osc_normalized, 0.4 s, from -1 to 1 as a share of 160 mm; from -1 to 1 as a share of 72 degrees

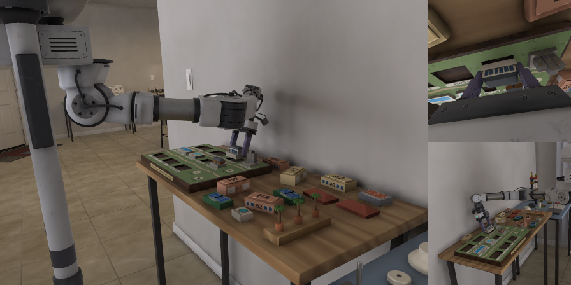R 772 121 882, -31 0 -95, -1 -100 0, 71. Base. Camera 97 -851 1178, 49 84 -21, 86 -51 -5

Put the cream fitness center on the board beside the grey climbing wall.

[-0.006, 0.000, -0.045, 0.000, 0.000, 0.000, -0.12, 0.000, 0.000, 0.000]
